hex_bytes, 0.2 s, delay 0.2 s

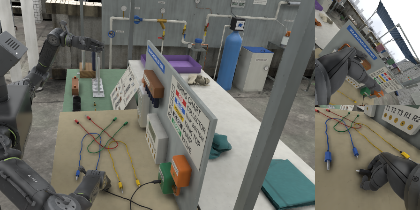R -187 879 864, -42 89 20, 60 11 79, 13, tips 14 21 90, 14 58 91, 5 37 62, -8 34 55, -18 33 50. L -268 348 1230, 68 0 -73, -72 -16 -67, 81, tips 13 10 103, 18 -89 104, 3 -89 105, -11 -90 102, -24 -88 86. Base. Camera 879, 4 46 89, 100 -10 0

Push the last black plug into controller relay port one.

800800800800800800EEB8008008008047CF7F9800800800800800800800800800800800800800800800000800800800800800800800800800800800800800800800800800800
